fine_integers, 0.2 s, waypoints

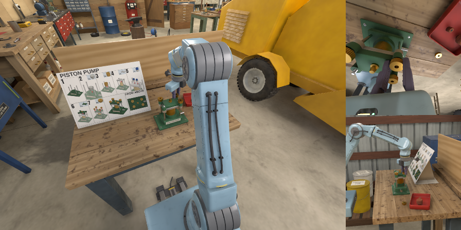R 578 -106 151, 0 0 -100, 47 -88 0, 27. Base. Camera 16 153 573, 67 -28 -69, -38 -92 0
57772,-10605,15068,30468,7619,26,2651,0,0,0

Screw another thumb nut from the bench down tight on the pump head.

57204,-10795,15068,31399,404,22,1773,16,1,0
